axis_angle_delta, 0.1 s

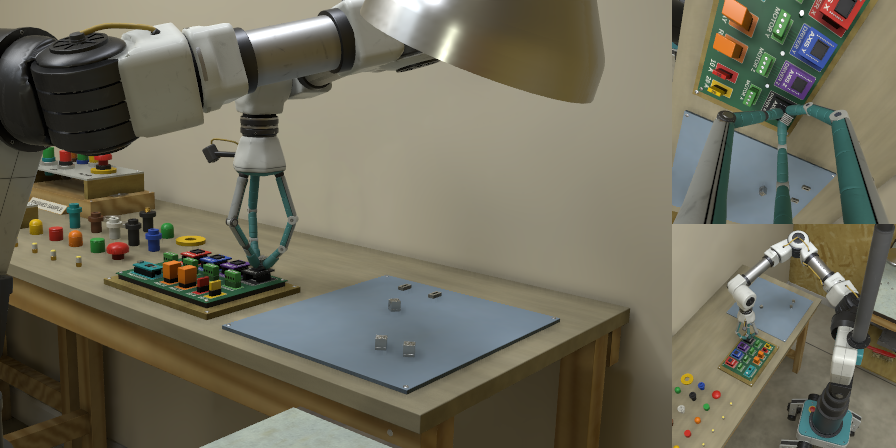R 502 -134 45, 0 0 -100, 96 -29 0, 9, tips 0 -8 197, 11 3 198, -12 4 199. Base. Camera -681 -868 418, 87 44 -22, 45 -89 2

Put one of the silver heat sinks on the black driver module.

position: 0.0 0.0 0.0; gripper: 0.6; thumb: 0.0 -0.4 0.1; index: -0.3 0.2 0.0; middle: 0.4 0.1 -0.1
base: 0.0 0.0 0.0
